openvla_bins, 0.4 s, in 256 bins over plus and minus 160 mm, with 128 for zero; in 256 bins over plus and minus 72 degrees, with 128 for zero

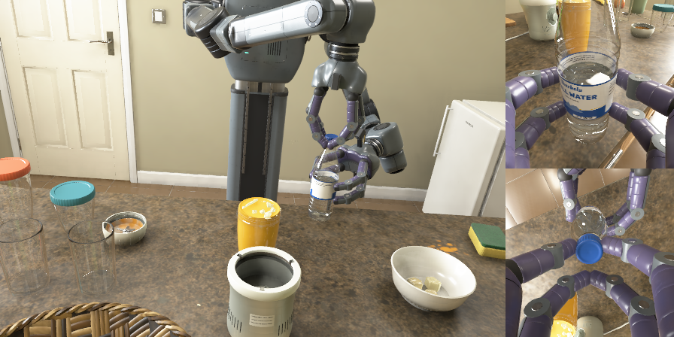R 176 -67 919, -7 91 42, 93 21 -30, 23, tips 21 -22 175, 22 21 175, -22 6 175, -22 -6 175. L 181 44 1002, -72 49 -49, -68 -35 65, 55, tips 22 34 175, 22 -40 176, -22 -36 176, -22 32 175. Camera 530, 6 -90 -42

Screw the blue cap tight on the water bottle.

128 128 128 128 128 128 40 127 107 138 129 158 142 128 159 147 128 97 147 128 128 128 128 128 128 67 128 128 128 128 128 128 128 128 128 128 128 128
